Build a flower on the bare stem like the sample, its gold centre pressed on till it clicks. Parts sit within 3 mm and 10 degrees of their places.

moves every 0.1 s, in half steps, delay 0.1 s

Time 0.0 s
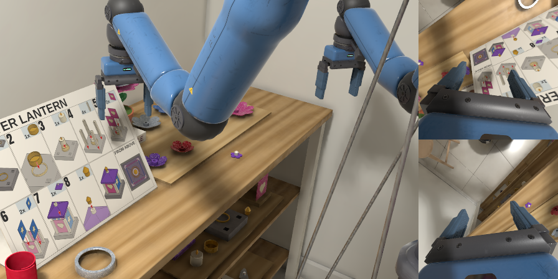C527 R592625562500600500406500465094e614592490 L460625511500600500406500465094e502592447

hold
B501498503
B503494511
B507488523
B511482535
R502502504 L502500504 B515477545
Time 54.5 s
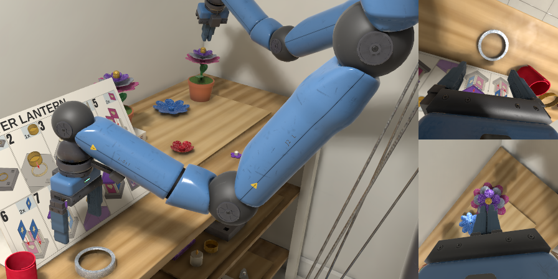C527 R506622669486590542595500531013e560599589 L445663457500600500458500409094e519630441

R522474433500500500540
R516482452500500498540
R510492474498500498540
R503498491498500498531
hold
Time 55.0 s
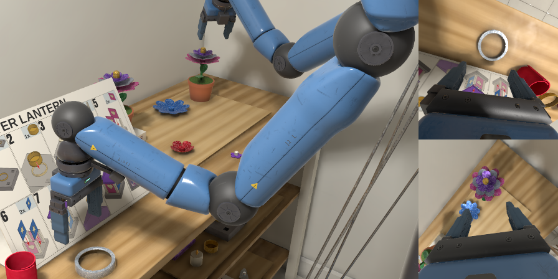C527 R510617656486590542595500531085e562609581 L445663457500600500458500409094e519630441

R500500500500500500500
hold
hold
hold
hold
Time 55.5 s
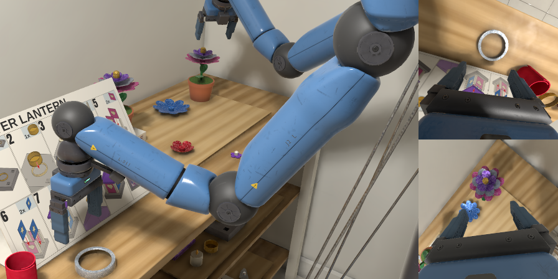C527 R510617656486590542595500531094e562609582 L445663457500600500458500409094e519630441

hold
hold
hold
hold
hold
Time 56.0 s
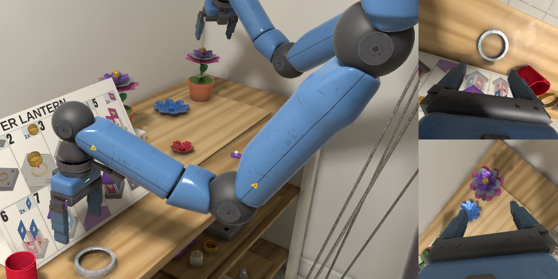C527 R510617656486590542595500531094e562609582 L445663457500600500458500409094e519630441

done
